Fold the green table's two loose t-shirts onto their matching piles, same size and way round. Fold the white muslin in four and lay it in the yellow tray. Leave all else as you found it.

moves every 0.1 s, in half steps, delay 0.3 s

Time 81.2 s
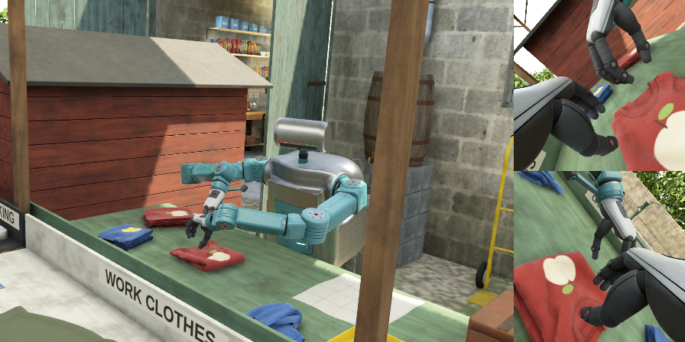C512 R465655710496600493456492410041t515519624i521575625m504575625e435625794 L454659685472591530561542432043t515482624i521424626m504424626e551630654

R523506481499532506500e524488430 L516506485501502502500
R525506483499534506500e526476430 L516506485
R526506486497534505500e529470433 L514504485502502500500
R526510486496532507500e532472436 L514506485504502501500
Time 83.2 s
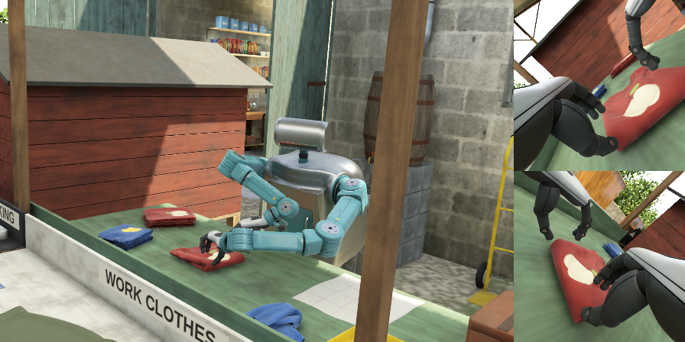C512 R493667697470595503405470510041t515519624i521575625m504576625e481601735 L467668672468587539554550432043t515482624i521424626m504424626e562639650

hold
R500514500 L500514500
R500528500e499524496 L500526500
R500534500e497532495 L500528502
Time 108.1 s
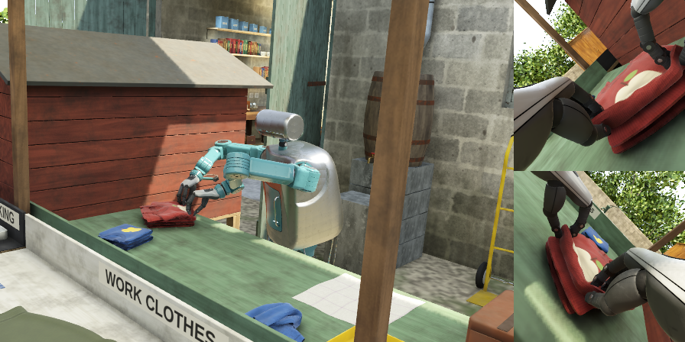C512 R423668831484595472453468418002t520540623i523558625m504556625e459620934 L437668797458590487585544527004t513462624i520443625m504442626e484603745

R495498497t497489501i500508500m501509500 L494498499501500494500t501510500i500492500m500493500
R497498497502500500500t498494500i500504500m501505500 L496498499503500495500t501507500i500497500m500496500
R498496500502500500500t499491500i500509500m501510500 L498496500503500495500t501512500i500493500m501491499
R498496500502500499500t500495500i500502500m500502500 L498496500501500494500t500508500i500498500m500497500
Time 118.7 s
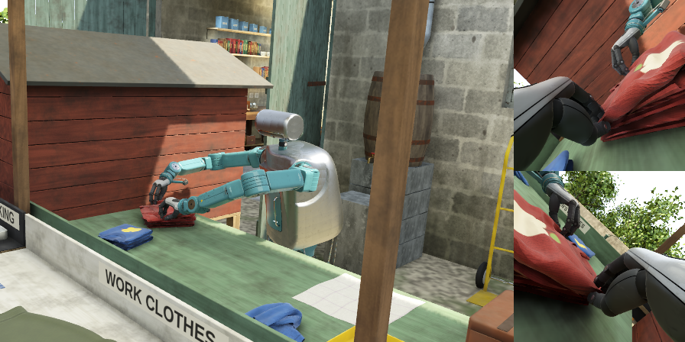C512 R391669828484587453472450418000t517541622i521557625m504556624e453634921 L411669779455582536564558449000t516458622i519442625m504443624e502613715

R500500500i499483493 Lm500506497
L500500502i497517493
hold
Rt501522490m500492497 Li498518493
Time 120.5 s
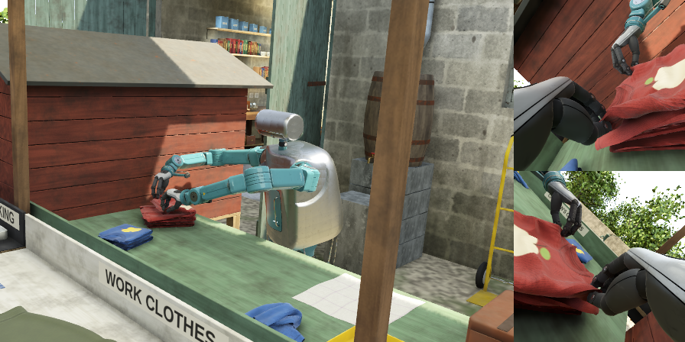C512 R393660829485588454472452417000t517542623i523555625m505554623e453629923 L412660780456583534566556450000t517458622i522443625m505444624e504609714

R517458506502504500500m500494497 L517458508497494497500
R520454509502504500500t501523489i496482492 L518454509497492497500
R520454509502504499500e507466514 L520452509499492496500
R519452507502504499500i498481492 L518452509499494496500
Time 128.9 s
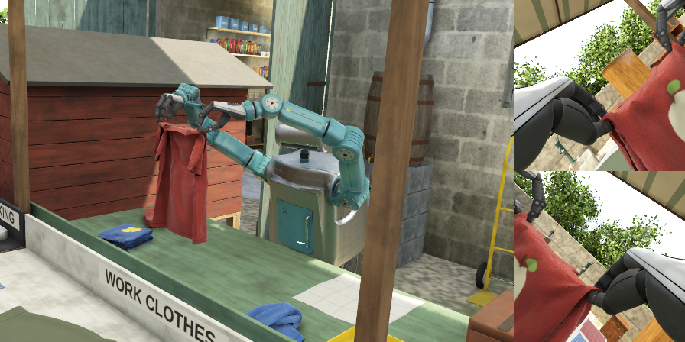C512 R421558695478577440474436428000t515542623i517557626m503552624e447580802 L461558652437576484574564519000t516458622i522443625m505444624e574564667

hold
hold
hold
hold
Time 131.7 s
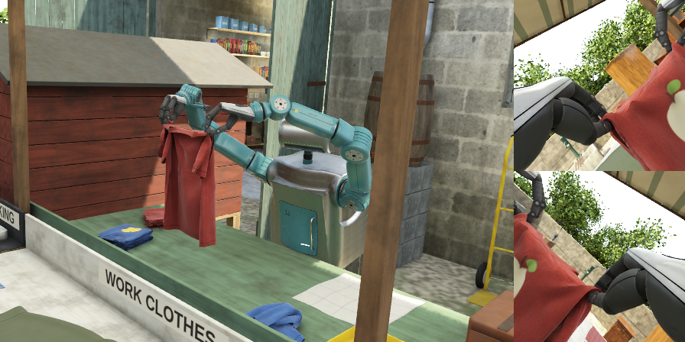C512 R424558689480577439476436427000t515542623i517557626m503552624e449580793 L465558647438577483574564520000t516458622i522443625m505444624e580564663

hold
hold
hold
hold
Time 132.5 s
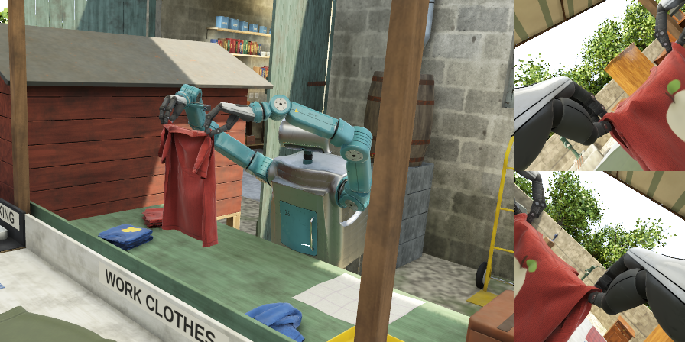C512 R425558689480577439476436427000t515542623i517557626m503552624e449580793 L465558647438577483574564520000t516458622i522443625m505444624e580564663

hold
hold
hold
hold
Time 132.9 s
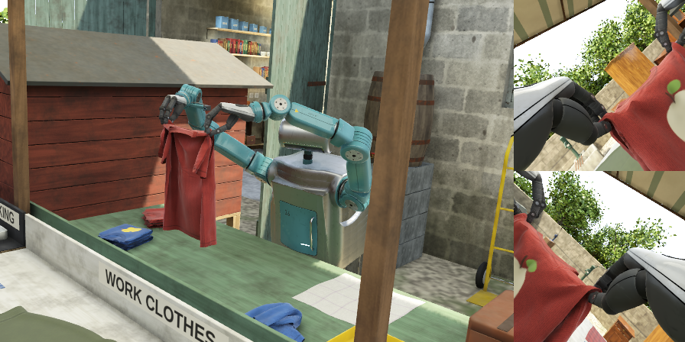C512 R425558689480577439476436427000t515542623i517557626m503552624e449580793 L465558647438577483574564520000t516458622i522443625m505444624e580564663

hold
hold
hold
hold
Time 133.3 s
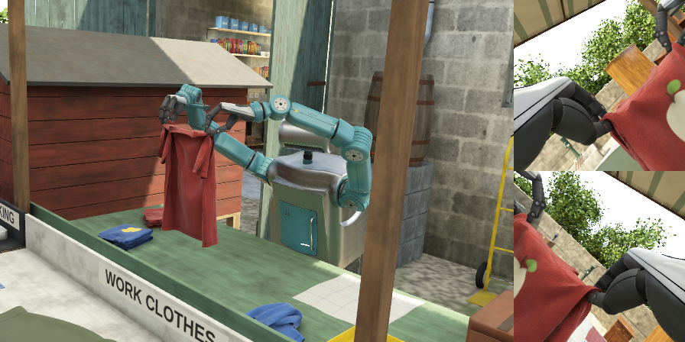C512 R425558689480577439476436427000t515542623i517557626m503552624e449580793 L465558647438577483574564520000t516458622i522443625m505444624e580564663

hold
hold
hold
hold
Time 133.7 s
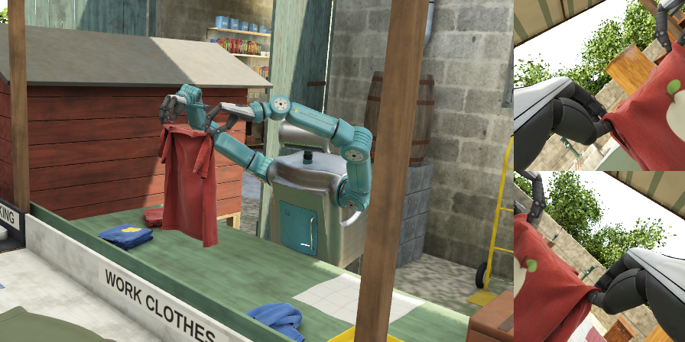C512 R425558689480577439476436427000t515542623i517557626m503552624e449580793 L465558647438577483574564520000t516458622i522443625m505444624e580564663

hold
hold
R491506479500502500500 L491506477500498500500
R480514456498506500500 L482514454500494502500
R476520447498506501500 L477522445500494502500
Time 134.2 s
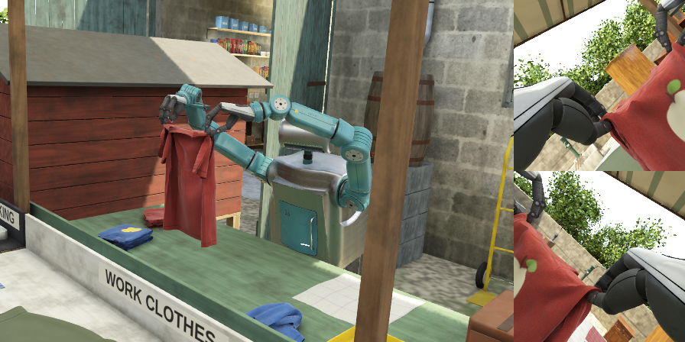C512 R425558689480577439476436427000t515542623i517557626m503552624e449580793 L465558647438577483574564520000t516458622i522443625m505444624e580564663

R481520452500506502500 L479522450500494502500
R483520461500506502500 L483520459500492502500
R484522463498508501500 L487520462500492502500
R485524468498508501500 L488524464500494500500
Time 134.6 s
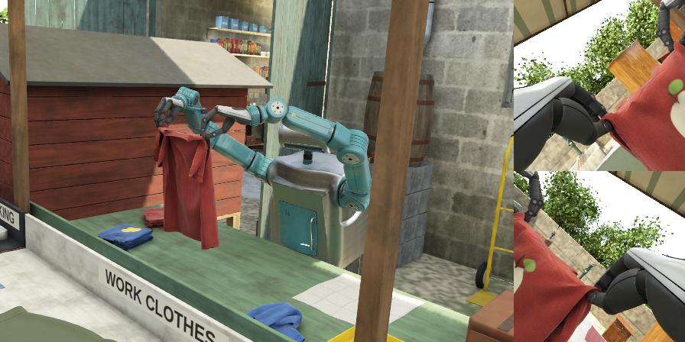C512 R421561681478576439474435429000t515542623i517557626m503552624e450580786 L462560639438576481573565522000t516458622i522443625m505444624e576567661

R489524470498506501500 L489526469498494500500
R491524477498506500500 L492524475498492501500e495500503
R494526484498508500500 L494524482500492502500
R497528489498508501500e497502503 L497526489500494502500
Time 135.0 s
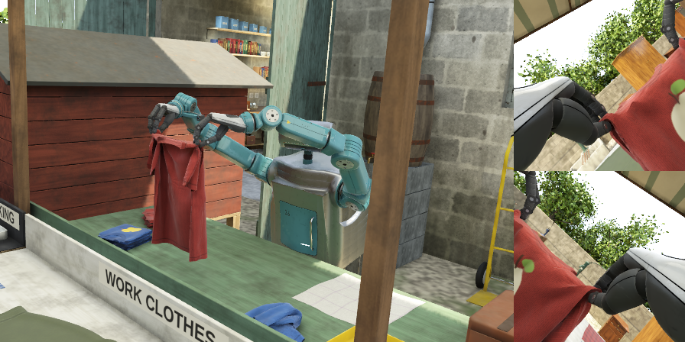C512 R418565673475575439471434430000t515542623i517557626m503552624e451582779 L458565631438576478571566526000t516458622i522443625m505444624e572570660

R498528493500506502500e496502507 L498528491500494502500
R498528500e493504511 L501530496500496500500e508506492
R501530504502502499500 L503530503500498498500
R504534507 L507534504501500496500
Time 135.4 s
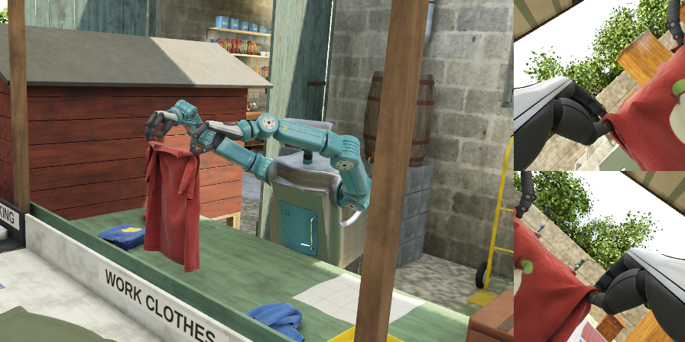C512 R417571669471574440468433433000t515542623i517557626m503552624e451583778 L456571627438575474569567529000t516458622i522443625m505444624e571570660

R506536510502500499500 L511534507501500496500e515504489
R507536512502500499500 L512536509e518510484
R509536513504500499500 L512536511503500497500
R513536515505498497500 L515536514503502497500
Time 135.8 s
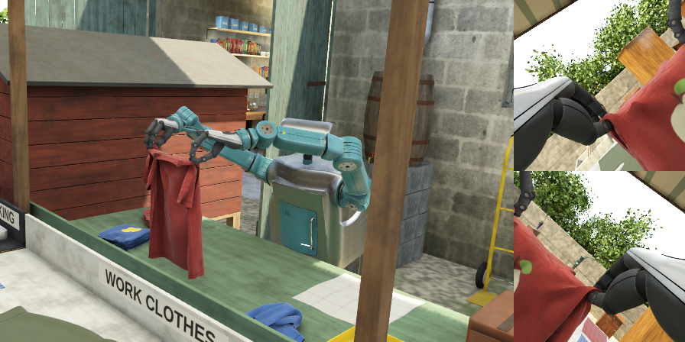C512 R417577669471575441467434433000t515542623i517557626m503552624e449584780 L457577627440575474569566530000t516458622i522443625m505444624e573571659

R518536521505496497500 L520536517501504496500
R524536527505496497500 L525534523501504494500
R530536530505496497500 L530534528503504495500
R531536534505496497500 L535536533503504495500e536516480
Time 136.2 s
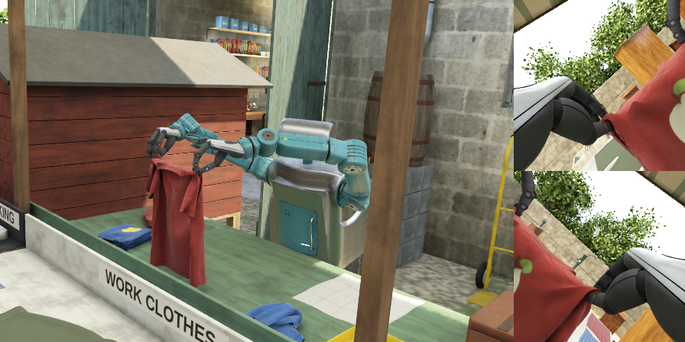C512 R419585671472577442466436431000t515542623i517557626m503552624e447587784 L459585629441577475571564530000t516458622i522443625m505444624e577573656

R533536535505494497500 L537536534503504495500
R535538535505494497500e492510541 L537538532501504494500
R534538537504496499500e494508542 L535538533501504494500
R532538537506496499500 L535538533503506495500
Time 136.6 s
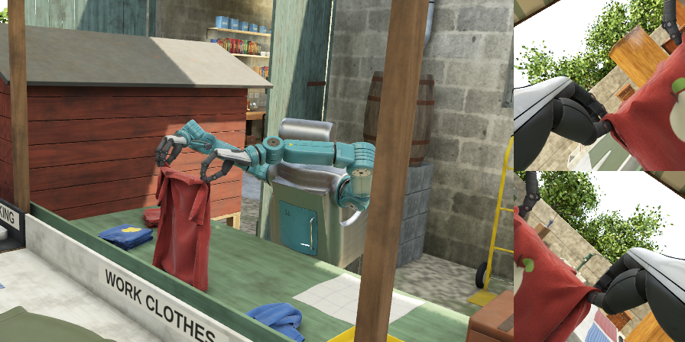C512 R425593677475579444468438428000t515542623i517557626m503552624e444590792 L465593635443579478574561529000t516458622i522443625m505444624e584575652

R531542532507494498500 L534540531503506495500
R531542532507494496500 L534542531501506494500
R531542534507494498500 L533542533501506494500
R533542535507494498500 L533540533501506494500
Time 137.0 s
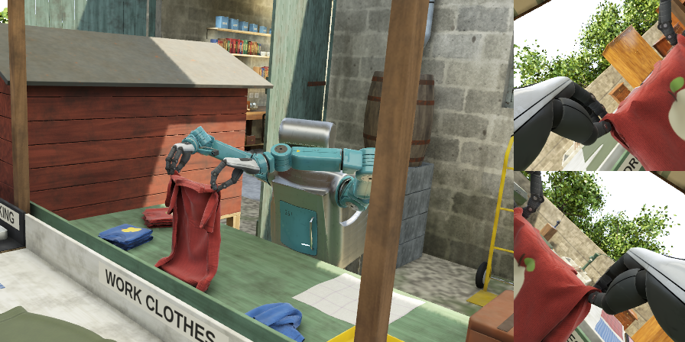C512 R433601684477581445470441425000t515542623i517557626m503552624e443592800 L473601642445581481577559527000t516458622i522443625m505444624e591578650

R533544533507494498500 L534542531501504494500
R533544533507496498500 L535544531502506492500
R535544535507496498500e501510529 L535544533502506492500e524510496
R535544535507494498500 L535544533501506494500e524512496
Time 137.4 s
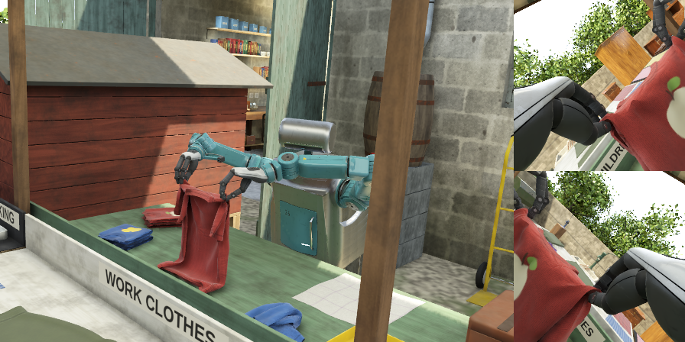C512 R440610691481583448472445421000t515542623i517557626m503552624e442596806 L480610649447583484580555524000t516458622i522443625m505444624e597581647

R531542532505494497500 L533542533503504495500e520514495
R519530521 L520528519
L507510506500502498500
R501502502502500500500
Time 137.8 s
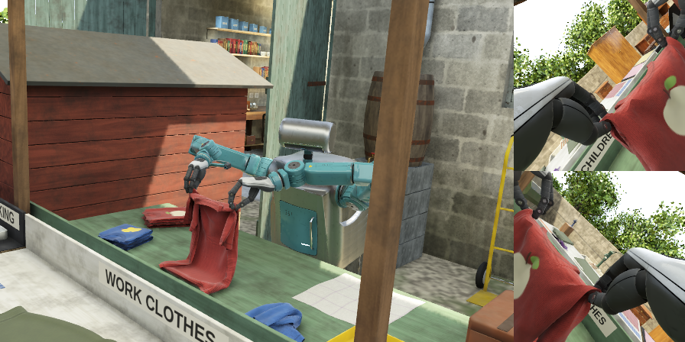C512 R447619698484586451475448418000t515542623i517557626m503552624e442599812 L487619656450585487583552521000t516458622i522443625m505444624e602585646

hold
hold
hold
hold
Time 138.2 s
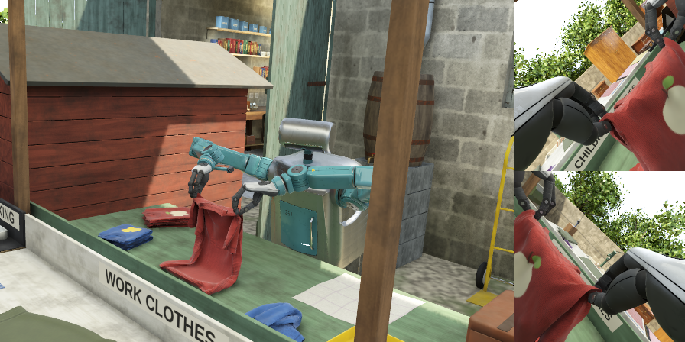C512 R450623700486586452475450417000t515542623i517557626m503552624e442600814 L490623658451586488584550520000t516458622i522443625m505444624e603586645

R498500500 B499500500
R497500497 L497498495 B498499500
R495500497 L495498495 B496499500
R491500494 L494500492 B495500500
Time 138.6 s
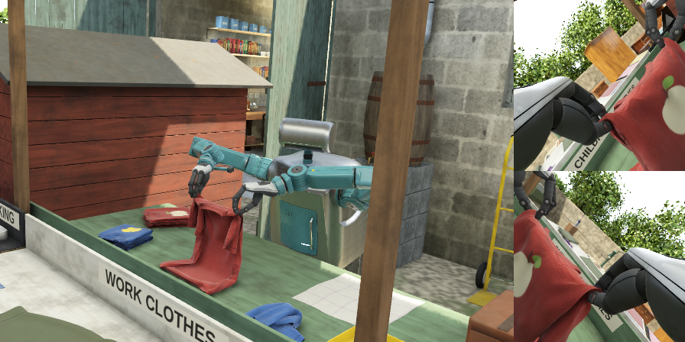C512 R450623700486586452475450417000t515542623i517557626m503552624e442600814 L490623658451586488584550520000t516458622i522443625m505444624e603586645

R490498491 L492500490 B494500500
R488500489 L491500487 B492499500
R486500488 L487500486 B491499501
R487500486 L487500486 B490499501
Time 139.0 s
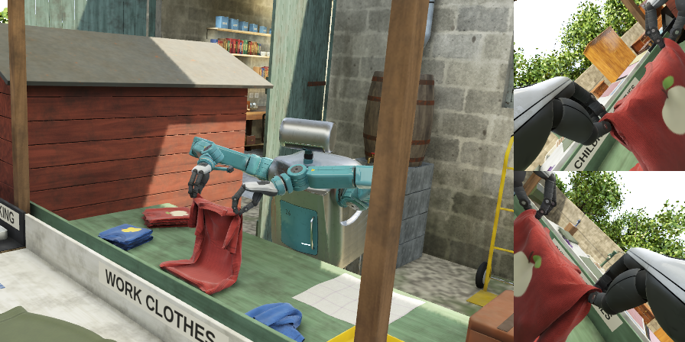C512 R450623701486586452475450417000t515542623i517557626m503552624e442600814 L490623659451587488584550520000t516458622i522443625m505444624e603586646

R486500482 L486502480 B489499500
R482500483 L484500480 B488499500
R480500483 L482498481 B487499500
R480500481 L481500479 B486499501
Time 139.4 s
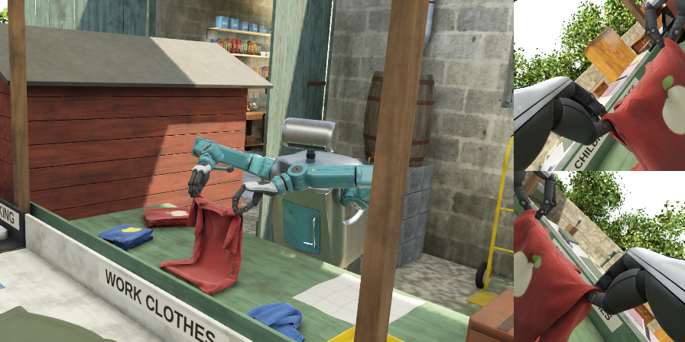C512 R450623701486586452476450417000t515542623i517557626m503552624e445600815 L490623659451587488584550520000t516458622i522443625m505444624e604586649

R481500479 L479500476 B485499501
R479500478 L479500476e483492504 B485499501
R477500478e500494482 L479500476 B485499500
R475500477e501494480 L477498476 B484499500
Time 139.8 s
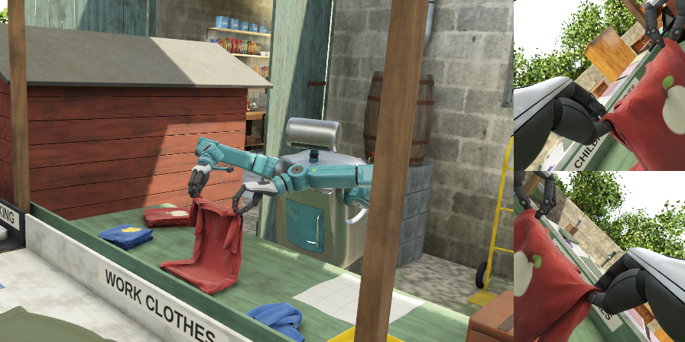C512 R450623701486587452476450417000t515542623i517557626m503552624e448600815 L490623659451587488584550520000t516458622i522443625m505444624e605586653

R477498476e501494480 L478498474 B484499501
R477498478 L478500474 B484499501
R475498475 L478500472 B484499500
R477500478 L477500476 B484499500
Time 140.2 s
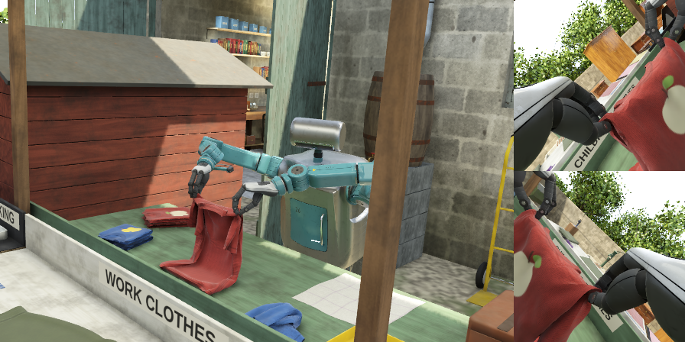C512 R450623701486587452476450417000t515542623i517557626m503552624e453599816 L490623659451587488584550521000t516458622i522443625m505444624e606585659

R479500478 L479498476 B484498501
R477500478 L479500476 B485498501
R477500478500502500500 L479500476 B486499500
R478500480 L481500479 B486499500
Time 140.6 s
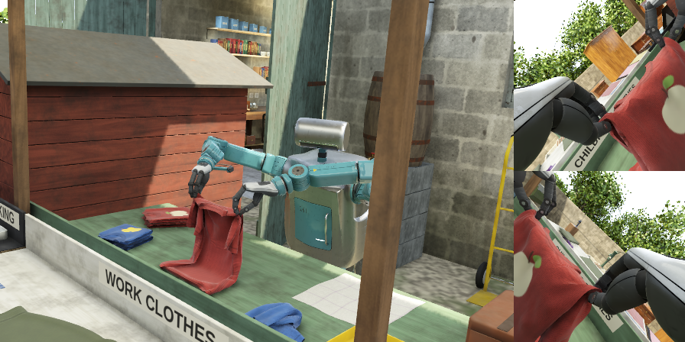C512 R450623701486587452476450417000t515542623i517557626m503552624e458599816 L490623659451587488584550521000t516458622i522443625m505444624e606584665

R482500481 L482500479500500500500e477488511 B487499501
R483500484 L484500482e477488511 B488499501
R483500484 L484498482e480494507 B489499500
R483500485 L486500482 B490499500
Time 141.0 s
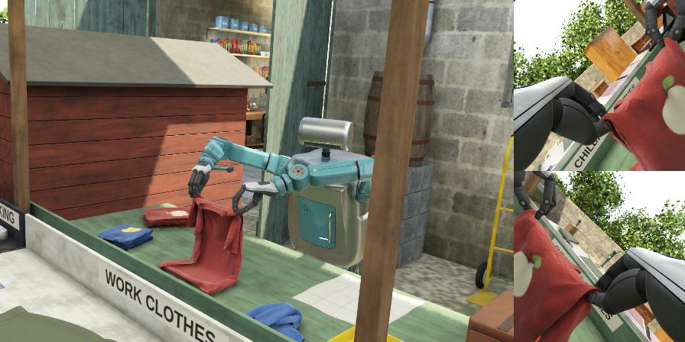C512 R450623701486587452475450417000t515542623i517557626m503552624e462599816 L490623659451587488584550521000t516458622i522443625m505444624e606583671

R486500488 L489500485 B491500500
R488500489 L491500485 B492500500
R490500489 L493500488 B493499501
R491500494 L491500494 B495499501
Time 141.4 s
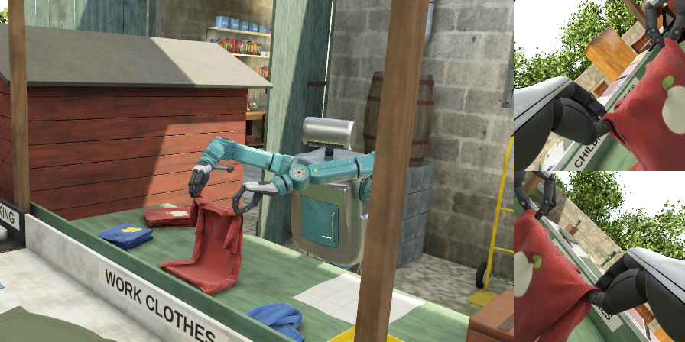C512 R450623701486587452476450417000t515542623i517557626m503552624e466599816 L490623659451587488584550521000t516458622i522443625m505444624e605582677

R493500496 L495500495 B497500500
L497500495 B498500500
hold
hold
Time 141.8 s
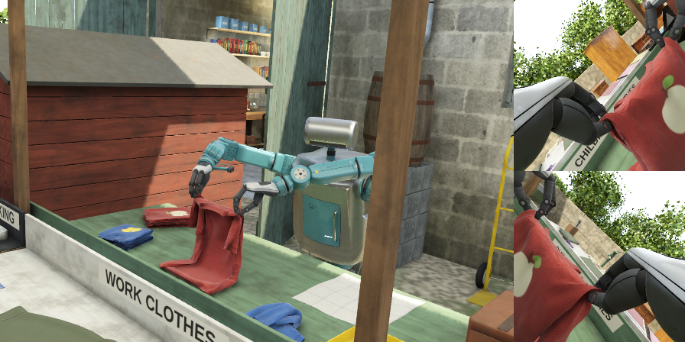C512 R450623701486587452476450417000t515542623i517557626m503552624e469600816 L490623659451586488584550521000t516458622i522443625m505444624e605583679

hold
hold
L502500499
hold
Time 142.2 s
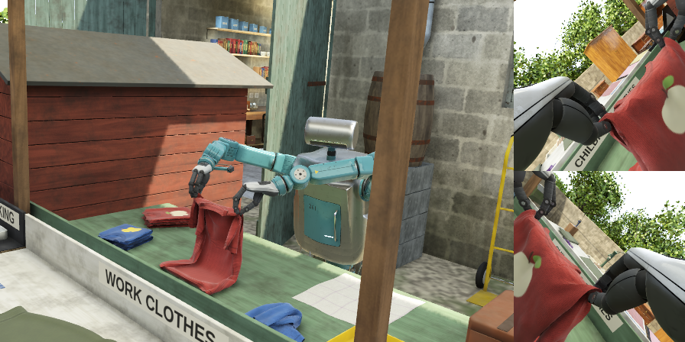C512 R450623701486587452476450417000t515542623i517557626m503552624e469600816 L490623659451586488584550521000t516458622i522443625m505444624e605583680

hold
R500500500 L500500500
hold
hold
hold
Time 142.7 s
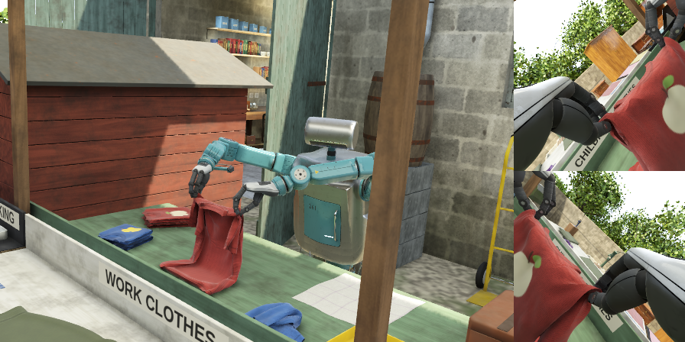C512 R450623701486586452476450417000t515542623i517557626m503552624e469600816 L490623659451586488584550521000t516458622i522443625m505444624e605583680

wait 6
R501502502 L504502501
R513518514500498500500 L515518514500502500500e517510490
R524536527 L527536525500504500500e530526479
R531544534500496500500 L534544531
R533544535 L535544531500504500500
R533544535500496500500 L534544531500504500500
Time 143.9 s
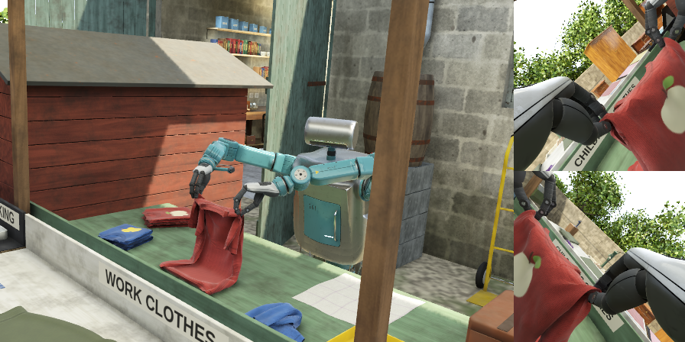C512 R451624702486586452476450417000t515542623i517557626m503552624e469600817 L492624660451586488584550521000t516458622i522443625m505444624e606584679

R533544535500496500500 L533544533500504500500
R533544535500496500500 L535544533500504498500
R535546535502496499500 L537544534500504498500
R535546535502496499500 L537544534500504500500
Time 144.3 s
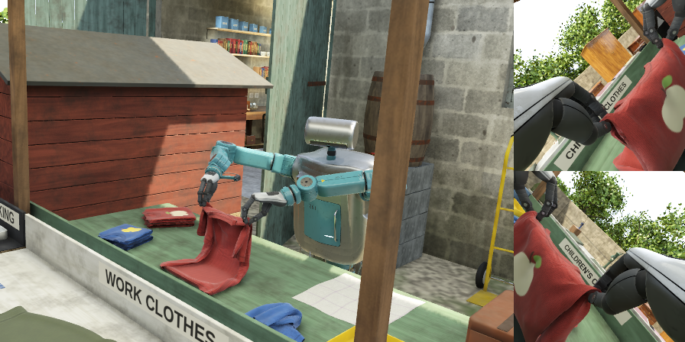C512 R458633709487586451478449416000t515542623i517557626m503552624e467605825 L499634666451586490584550518000t516458622i522443625m505444624e615593673

R535546535500496500500 L537546534500504500500
R535546535502496500500 L537546534500506498500
R536546538502496499500 L537546534500506498500
R538548538502496499500e502520527 L538548536500504498500
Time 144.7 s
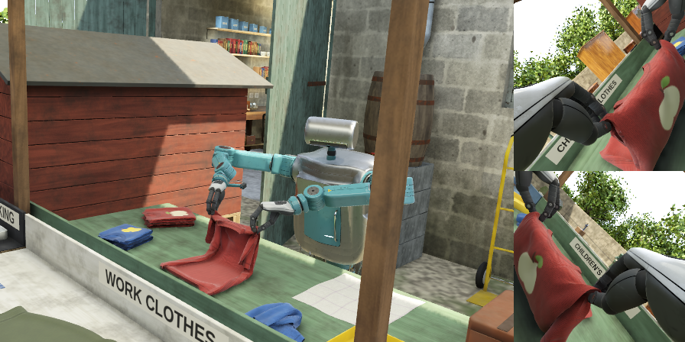C512 R466643716489587451481450416000t515542623i517557626m503552624e466612832 L506643674451586491585550516000t516458622i522443625m505444624e622602670

R538550538502494500500e503520530 L540548537501504496500e527526498
R536548538502494500500 L538548536501506496500e527522500
R536544538504496499500 L538546536
R535542535504496499500 L537544534500504498500
